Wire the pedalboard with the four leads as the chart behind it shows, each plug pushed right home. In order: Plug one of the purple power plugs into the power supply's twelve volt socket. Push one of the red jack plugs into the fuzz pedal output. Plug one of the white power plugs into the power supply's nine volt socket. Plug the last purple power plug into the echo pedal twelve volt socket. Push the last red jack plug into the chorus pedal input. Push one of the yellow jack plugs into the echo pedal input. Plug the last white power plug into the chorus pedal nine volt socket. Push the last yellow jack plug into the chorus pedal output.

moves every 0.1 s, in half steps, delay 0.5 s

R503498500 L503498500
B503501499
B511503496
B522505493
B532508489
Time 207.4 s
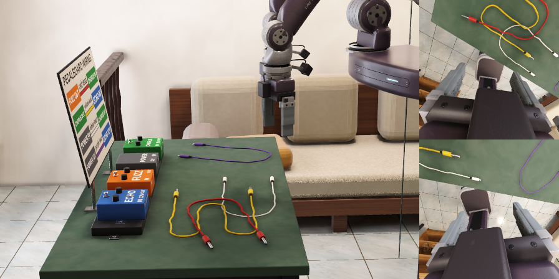C518 R548628742501600500466500594094e572505747 L539625655500600500466500594094e588517661

B541510486
B549512484
R498500497 B555513482
B559514480
B560515480
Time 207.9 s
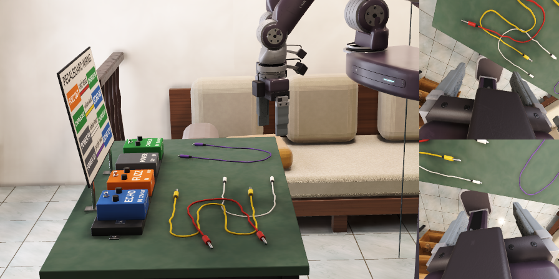C518 R542628740500600500468500595094e565505744 L532624653500600500468500595094e580517657

B560515480
B557513481
B552512482
B544511485
B536509488
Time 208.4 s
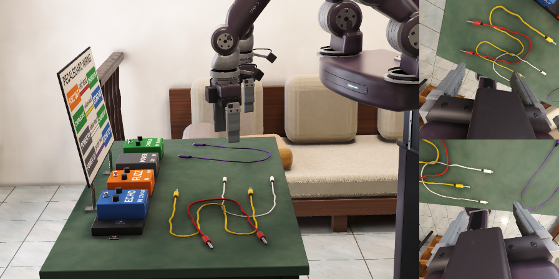C518 R517628730501600500475500597094e542505733 L501625644500600500474500597094e550517645

B528507491
B516504494
hold
hold
hold
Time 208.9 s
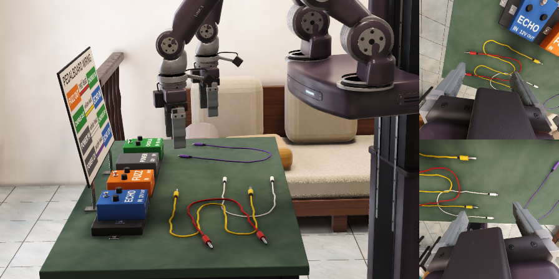C518 R496628723501600500481500598094e520505725 L474625638500600501480500598094e524517637

hold
hold
hold
hold
hold
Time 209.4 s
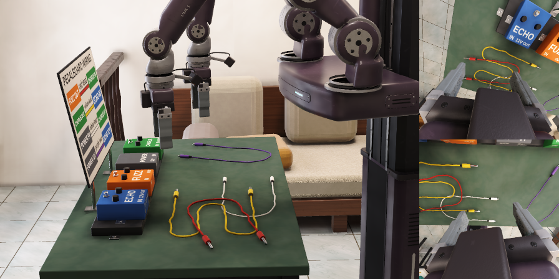C518 R493628723501600500482500598094e517505724 L470624638500600500482500598094e520517636

R500512527500506500495
R491530556500512500485
R483546582501518502500 L500500500
R479556600501524502491
R479560607501526502500
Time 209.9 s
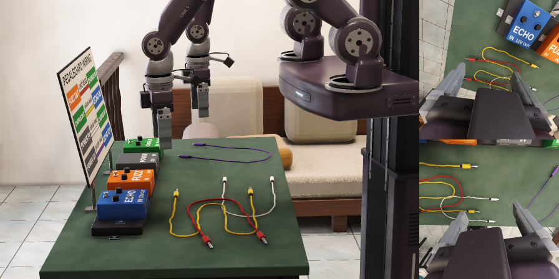C518 R492628723501600500482500598094e517505724 L470625638500600500481500598094e519517636

R483560609501526502491
R483558609501524502500
R482558610503524500491
R483560609504524502500
R482560607504524502492
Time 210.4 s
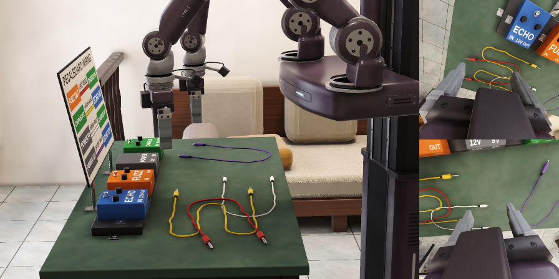C518 R488641744501600499499501600070e507516740 L470625638500600500481500598094e519517636

R481556603503524500500
R484550596503524500496
R488540575502518503500
R493526552502512503500
R497512527
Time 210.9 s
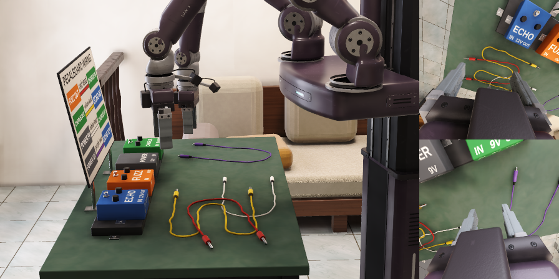C518 R482658773501600499521501598044e503534761 L470625638500600500481500598094e519517636

hold
hold
hold
hold
hold
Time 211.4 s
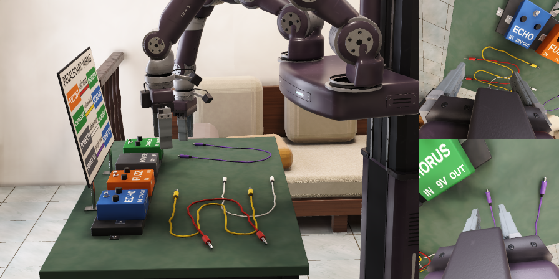C518 R479667790500600499535501594040e504547772 L470625638500600500482500598094e519517636

R502496499
R503494498
hold
hold
hold
R500528497502500499486
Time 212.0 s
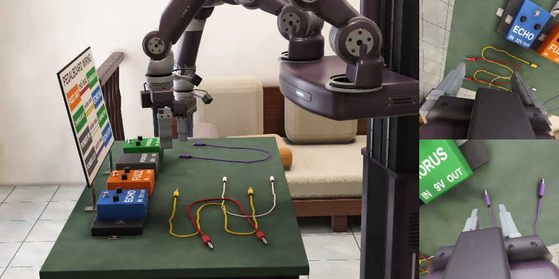C518 R479667790500600500535500594040e504547772 L470625638500600500482500598094e519517636

R498556494502498499483
R498562494
R500552497
R502538499
R503526498
R503516498
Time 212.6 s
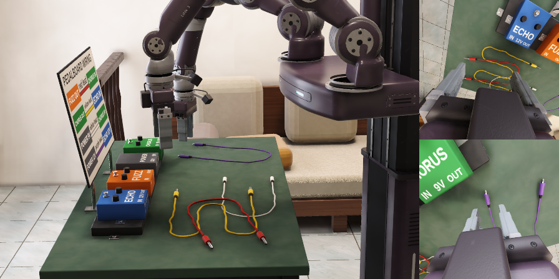C518 R479671790501600500535500594023e503552772 L470625638500600500481500598094e519517636

R502508499
hold
hold
R502498499500500500477
hold
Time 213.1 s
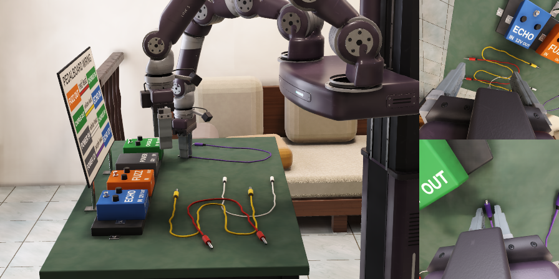C518 R479683789501600500534500594023e501562772 L470625638500600500481500598094e519517636

hold
hold
hold
hold
R503472498
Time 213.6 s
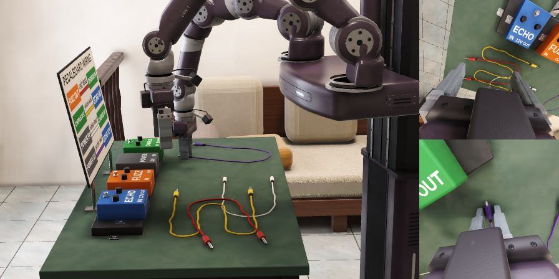C518 R479684789501600500534500594010e501562772 L470625638500600500481500598094e519517636

R504446492501498502500
R511432467500492500500
R519430439499486498500
R525444412499480498500
R523466396499478498500
R511484390499478498500
R494496390497478500500
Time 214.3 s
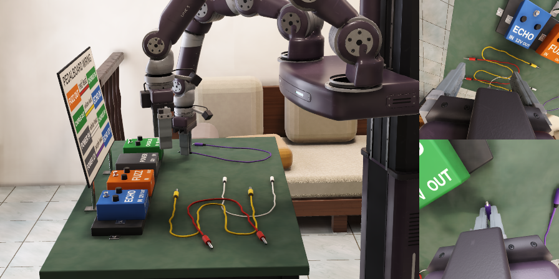C518 R479677788500600501533499594010e502553771 L470625638500600500481500598094e519517636

R480506398498480501500
R472512411498484501500
R472512431498488501500
R477508452
R488504477500496500500
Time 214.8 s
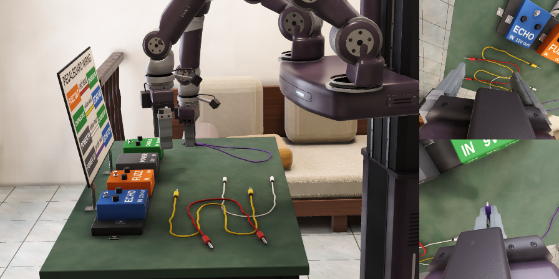C518 R483667763500600501515499599010e498541754 L470625638500600500481500598094e519517636

R497500492500498500500
hold
hold
R492500476
R481504454
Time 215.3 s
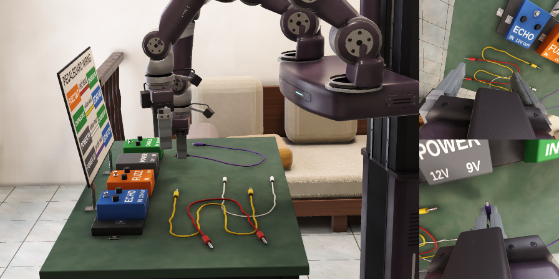C518 R476670746500600500504500600010e493544742 L470625638500600500482500598094e519517636

R476510443498500501500
R477514445
R477516465
R481516487
R483508497
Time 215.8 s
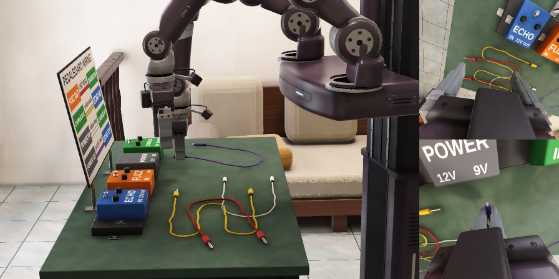C518 R475670742500600500503500600010e492545738 L470625638500600500481500598094e519517636

R483500500
R484498502
R483498500
R480496500
R474496499
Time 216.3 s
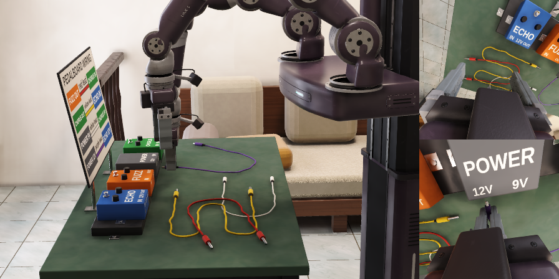C518 R468675733500600500503500600010e489550732 L470625638500600500482500598094e519517636

R472496499
R473496500
R483496500
R502496499
hold
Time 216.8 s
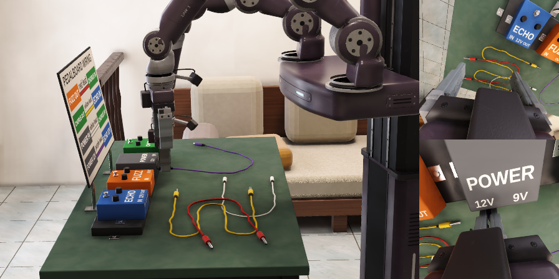C518 R465675734502600500503500600010e489552732 L470625638500600500482500598094e519517636

R503496498
hold
hold
R502496499500500500511 L523498478
R502490499 L544498455
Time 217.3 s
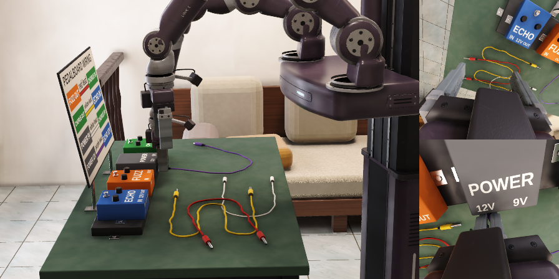C518 R463675734500600500503500600010e489552732 L470625638500600500481500598094e519517636

R505468496 L565500433
R510446493501496502500 L577500419
R517438465500484500500 L582500412
R523446433500468500503 L582498412
R527468408500454500500 L584498411
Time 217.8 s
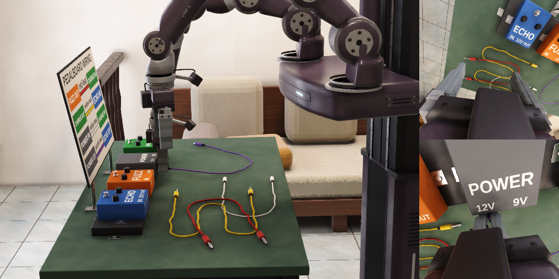C518 R463675734500600500503500600021e489551732 L472625635500600500481500598094e521515633

R530492391502446499500 L584500411
R529506387500444497500 L582500412
R530508386499444498505 L582500415
R533506386497442500500 L580500419
R534506388498442501500 L573500427
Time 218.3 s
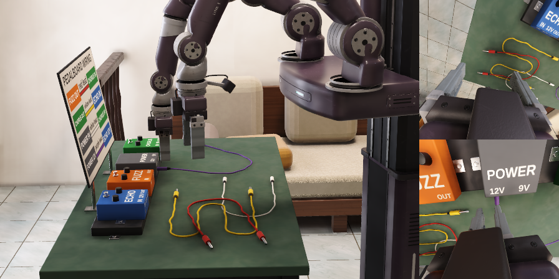C518 R467662724499600500487500599024e493538723 L492625614499600501481499598094e531508620

R532508388500442500500 L556498441
R530508386499442498504 L539498459
R529506384497442500500 L522498479
R532506388497442500500
R530508389497442500500
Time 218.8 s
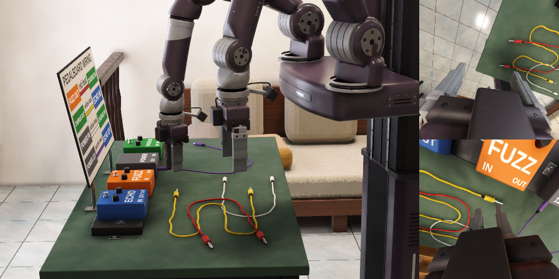C518 R475663694500600501439499579029e498540700 L513625591499600501481499598094e542505607

R530508389497442500505
R530506389497444500500
R532506388500444500500
R531506393500446500500
R527504405497450500500
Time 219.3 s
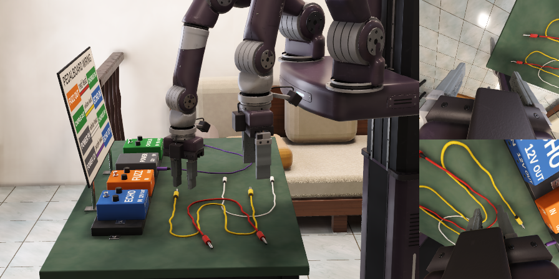C518 R483665664500600501407499537033e507545680 L520625583500600500481500598094e545505604

R520504426497460500500
R515502449497472500503
R508502474
R502500493498496501500
hold
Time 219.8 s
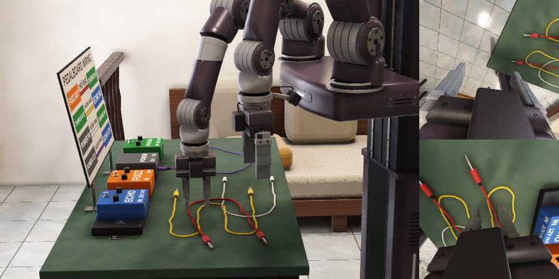C518 R490667635500600501401500487038e517554666 L520625583500600500481500598094e545505604

hold
hold
hold
hold
R502498503
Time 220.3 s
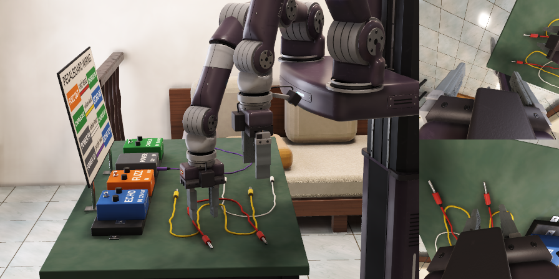C518 R492668625500600500405500470041e519557663 L520625584500600500481500598094e545505604

R501498504 L502496503
R501498504
hold
L502498503
hold
R502504503500500500488
R506526501503500500500
R508550501506502501497
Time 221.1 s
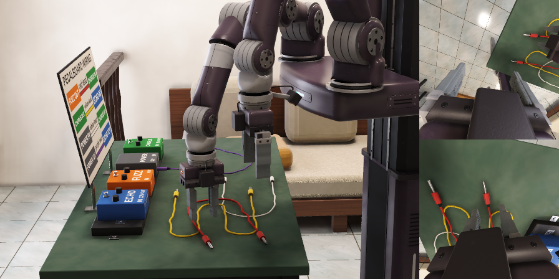C518 R492668626500600500405500470041e519557663 L520625584500600500481500598094e545504604

R508558501506502501500
R504550499
R503538500
R502526503
R501514502
R501508502
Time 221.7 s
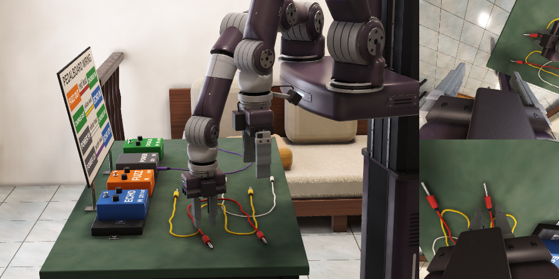C518 R493677626500600504404501471027e520567662 L520625584500600500481500598094e545504604

hold
hold
R501498502500500500473
hold
hold
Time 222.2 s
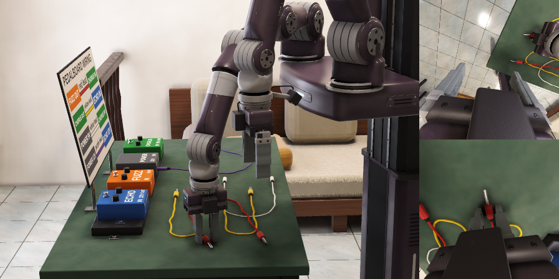C518 R494683626500600504404501471027e520573662 L520625584500600500481500598094e545504604

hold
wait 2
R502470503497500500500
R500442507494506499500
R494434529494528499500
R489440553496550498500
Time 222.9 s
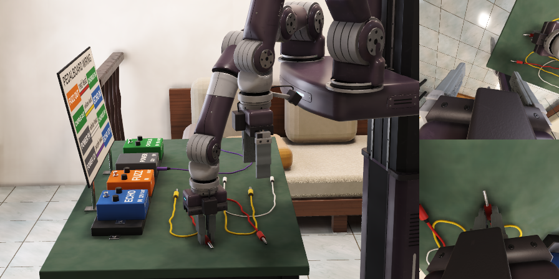C518 R494684626500600504404501471013e520574662 L520625584500600500481500598094e545504604

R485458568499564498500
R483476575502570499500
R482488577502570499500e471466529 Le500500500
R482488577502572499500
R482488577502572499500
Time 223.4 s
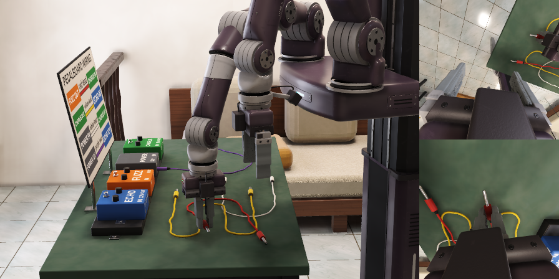C518 R492672631500600499401500490014e518558665 L520625584500600500481500598094e545504604

R481492579500570500500
R478496581500570500500
R476498585502570499500
R473502589502570499500
R473506592500570500500
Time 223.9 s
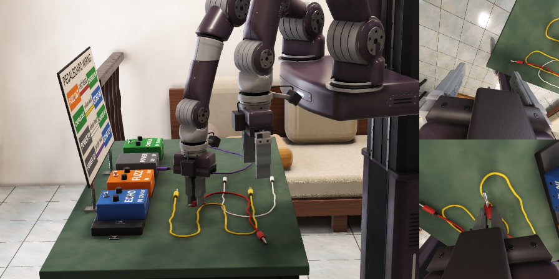C518 R487668650500600500415500553012e510548674 L520625584500600500481500598094e545504604

R472508590500566500500
R473510585503560500500
R476510569503548500500
R484506549501532502500
R492502526500516500500
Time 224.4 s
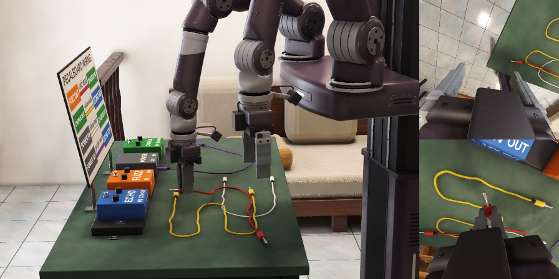C518 R480668673501600499466501594012e501545687 L520625584500600500481500598094e545504604

R499500508
hold
hold
hold
hold
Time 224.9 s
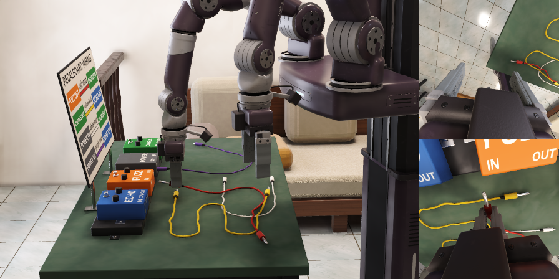C518 R475670688501600500503500600012e496547697 L520625584500600500481500598094e545504604

R502498526500500493500
R499500550500500483500
R497500567498500477500
R496502575499500476500
R498510568501500477500
R496516555501500482500
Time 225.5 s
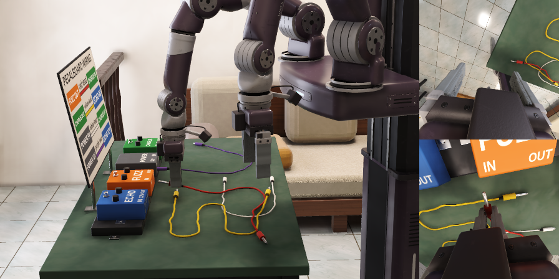C518 R475670689501600500503500600012e495547699 L520625584500600500481500598094e545504604

R489516533502500489500
R481510511
R480504503
R481500501
R488500501 L501498502
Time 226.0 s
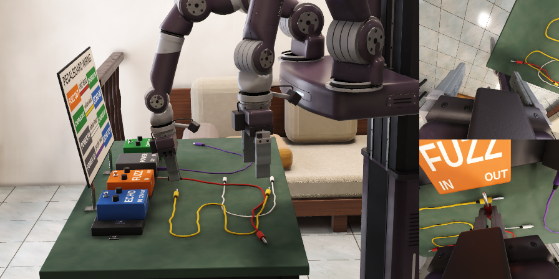C518 R474672706522598499503500600012e489553713 L520625584500600500481500598094e545504604

R490500503
hold
hold
R494500502
R490500503
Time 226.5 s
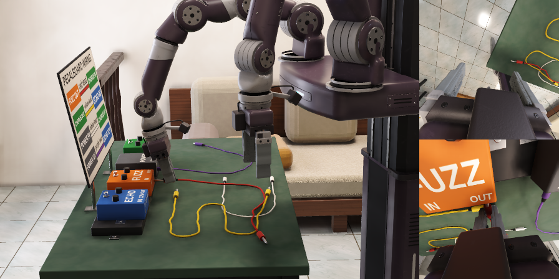C518 R470674708526597500503500600012e488557714 L521625584500600500481500598094e545504604

R484500502
R480500503
R481500504
R481500504
R475500503
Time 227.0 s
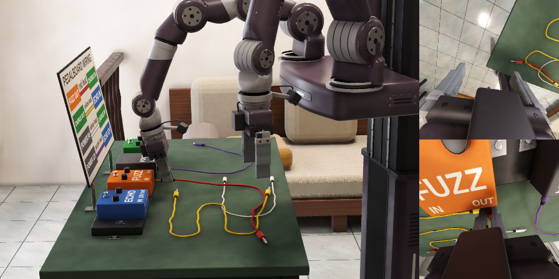C518 R468674708525597500503500600012e487558714 L520625584500600500481500598094e545504604

R471500504
R468500504
R475500503
R490500503
R500500503
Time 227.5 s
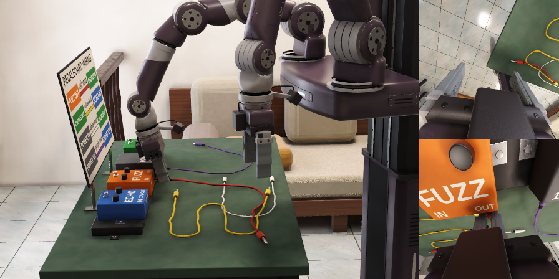C518 R466674708526596500503500600012e487560715 L521625584500600500481500598094e545505604

R502500503
hold
hold
hold
R502498503
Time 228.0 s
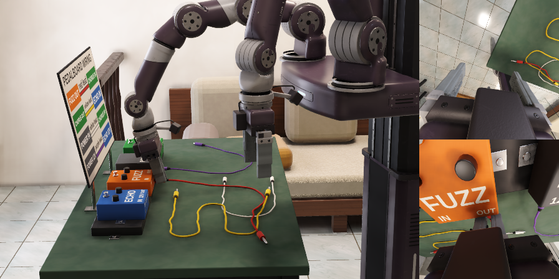C518 R464674708526597500503500600012e487560715 L521625584500600500481500598094e545504604

R502498503500500500500
hold
hold
R504498502500500500510
R503498500500500500507
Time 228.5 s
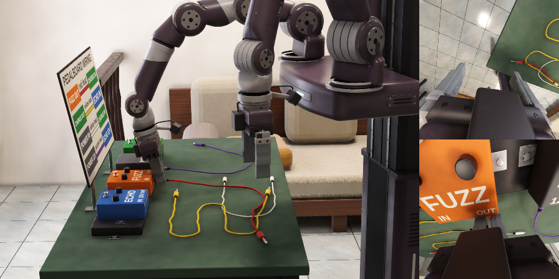C518 R464674708525597500503500600012e487560715 L520625584500600500481500598094e545504604

hold
R500498500500502500500
R503500500500502507500
R506504501501500522500
R508506501501500532500
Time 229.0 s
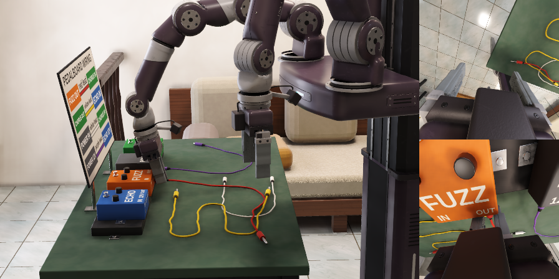C518 R464674708525597499503500600020e487560715 L520625584500600500481500598094e545504604

R508504501500500534500
R508502501500500527500
R506500501501500514500
R503500500501500504481
hold
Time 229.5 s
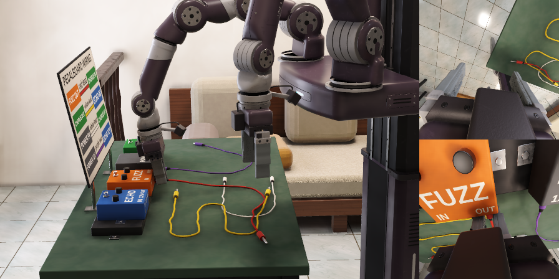C518 R464675708512599500503500600019e488555714 L520625584500600500481500598094e545504604

hold
hold
R501498502
R501496502
R498494501
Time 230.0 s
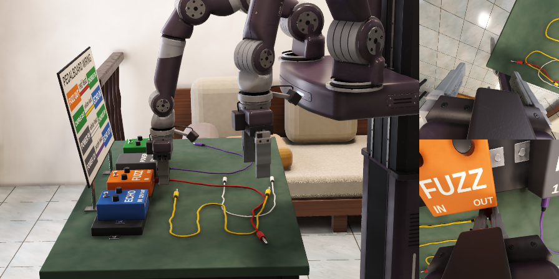C518 R465676708499600500503500600012e490552713 L520625584500600500481500598094e545504604

R491494502
R484494502
R477494502
R472494503
R470496502
R474496502
R484496502
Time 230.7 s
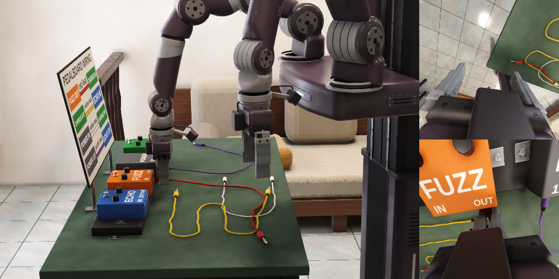C518 R465675708501600500503500600012e490553713 L520625584500600500481500598094e545504604

R492496503
hold
R494494502
hold
hold
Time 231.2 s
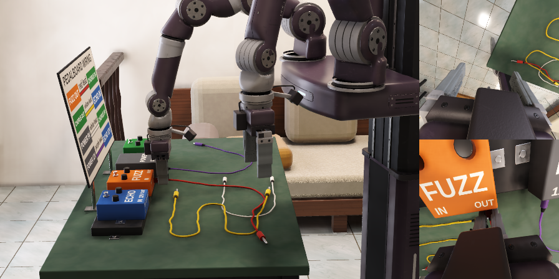C518 R465675708502600500503500600012e489554713 L521625584500600500481500598094e545504604

R482494503
R472494503
R467494502
R465494503
R477494502
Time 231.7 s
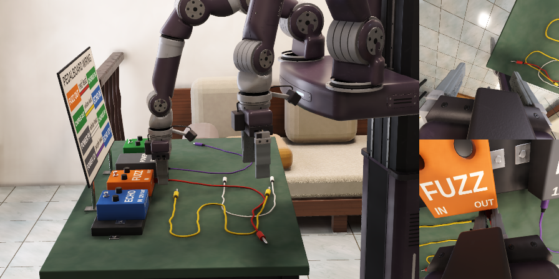C518 R465676708501600500503500600012e490553713 L520625584500600500481500598094e545504604

R490496503
R494494502
hold
hold
hold
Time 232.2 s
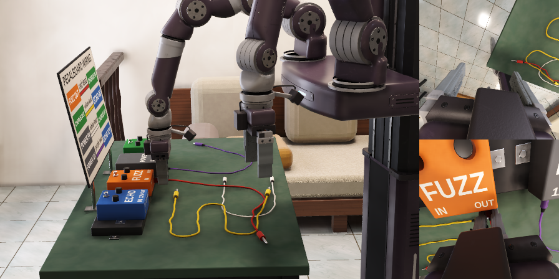C518 R465675708503600500503500600012e489554713 L521625584500600500481500598094e545504604

R504498502500500500500
hold
hold
hold
R504498502500500500511
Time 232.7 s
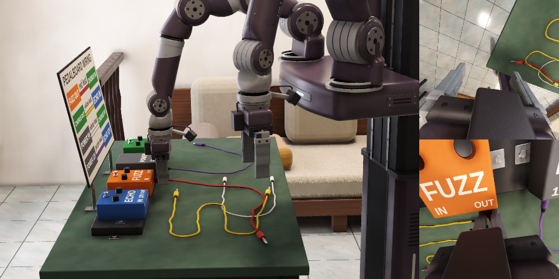C518 R465676708501600500503500600012e490553713 L520625584500600500481500598094e545504604

hold
hold
hold
R498488501500500503500
R496460501
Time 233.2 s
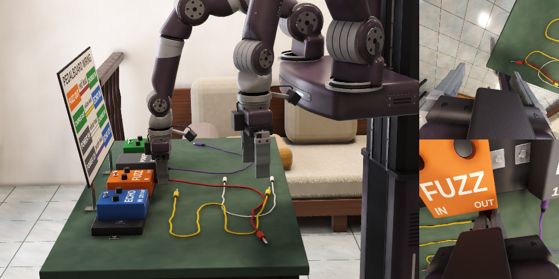C518 R465676708501600500503500600015e490553713 L520625584500600500481500598094e545504604

R505438504500508503503
R531436512500530503500
R553454521500550500500
R565482527499562498500
R569502529499570498505
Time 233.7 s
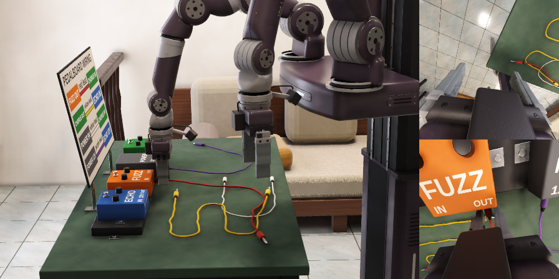C518 R465674708500600500503500600023e490549713 L520625584500600500481500598094e545504604

R570510531499572498500
R570510531499570498500
R569510529499570498500e503502518
R570510531500570500505e497504520 Le498500501
R569508529498568501500
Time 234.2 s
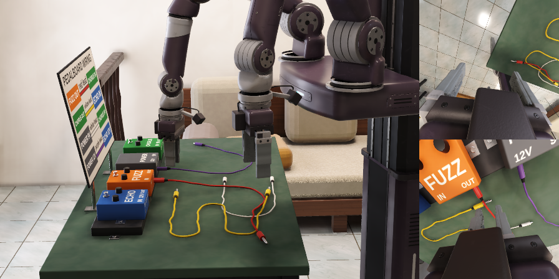C518 R475663713499600500540501592031e495538716 L520625584500600500481500598094e545504604

R567510527499570498500
R565508527499566498500
R558508525500558500504
R540504518500542500500
R528502511500528500500
